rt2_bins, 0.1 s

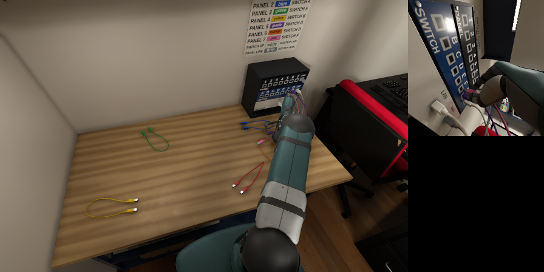R 681 -482 954, 72 -68 -13, 17 0 98, 1, tips 15 35 124, 16 58 125, 7 45 63. Base. Head -15 49. Camera 16 153 1562, 64 -17 -75, -26 -97 0

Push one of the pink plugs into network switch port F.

0 129 128 128 128 127 129 255 128 128 128 128 128 128 128 128 128 128 128 128 128 128
